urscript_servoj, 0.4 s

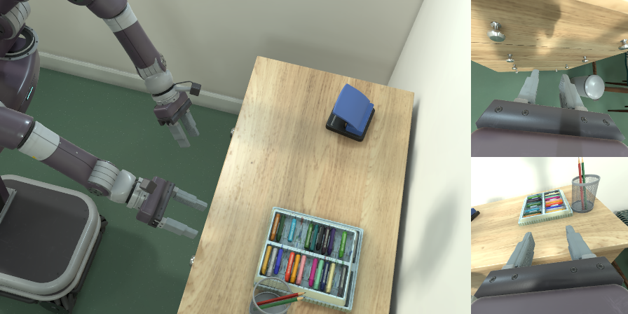R joints -1 0 96 29 8 -18 173, 669 -187 263, 95 -2 -30, -3 -100 0, 60. L joints -2 28 37 89 115 18 61, 565 111 123, 53 -29 -80, -23 -95 20, 40. Torso joints 699. Camera 825 -794 1490, -8 54 -84, 97 24 7
servoj([-0.0187, -0.0011, 1.6825, 0.5062, 0.1389, -0.3140, 3.0213]) # right
rq_move(92) # right
servoj([-0.0324, 0.4933, 0.6393, 1.5482, 2.0129, 0.3118, 1.0621]) # left
rq_move(146) # left
set_torso([0.699])

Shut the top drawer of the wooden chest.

halt
